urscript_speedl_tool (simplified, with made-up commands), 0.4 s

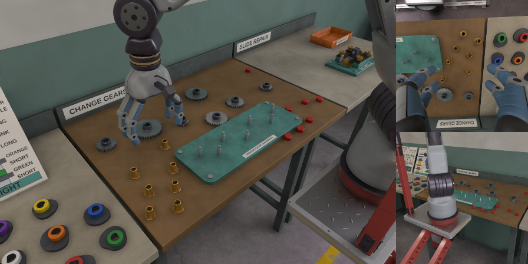R -104 403 531, -1 100 -1, -76 -1 -65, 96, tips 18 -57 147, 18 55 147, -18 55 147, -18 -55 147. Base. Camera 608, 0 62 78, 100 0 0

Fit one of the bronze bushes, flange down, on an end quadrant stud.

speedl(in_tool([-0.065, -0.106, 0.188, -0.01, 0.01, -0.02]), a=5)
rq_move(115)
set_thumb([0.000, 0.025, 0.000])
set_index([0.000, -0.035, 0.000])
set_middle([0.000, -0.035, 0.000])
set_ring([0.000, 0.035, 0.000])
set_base([0.000, 0.000, 0.000])
